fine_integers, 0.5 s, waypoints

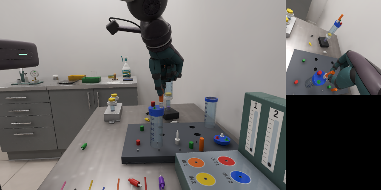R 557 125 192, 1 6 -100, 26 96 6, 0, tips 15 36 123, 16 57 125, 7 45 63, -10 43 56, -22 42 51. Base. Camera 594 -337 290, -19 95 -23, 98 19 -3
55683,12533,19168,4121,31118,1000,0,1527,3647,12331,1599,5737,12457,657,4549,6275,-1005,4321,5553,-2195,4209,5071,0,0,0

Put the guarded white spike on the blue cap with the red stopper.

55681,12509,19106,4133,31119,999,720,1516,3232,12339,1585,6158,12489,650,4462,6326,-1018,4349,5537,-2156,4208,5067,0,2,0
